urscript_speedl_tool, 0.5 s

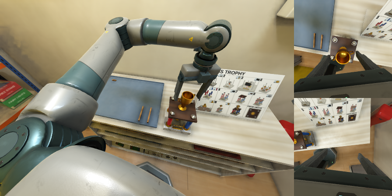R 548 246 166, 0 100 0, 88 0 -47, 128. L 195 355 318, 0 100 0, 99 0 11, 106. Head 28 49. Camera 601, 0 75 66, 100 0 0

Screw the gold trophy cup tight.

speedl(in_tool([0.000, 0.000, 0.000, 0.00, 0.00, 0.00]), a=5) # right
rq_move(0) # right
speedl(in_tool([-0.001, 0.000, 0.000, 0.00, 0.00, -2.10]), a=5) # left
rq_move(43) # left
set_head([0.00, 0.00])
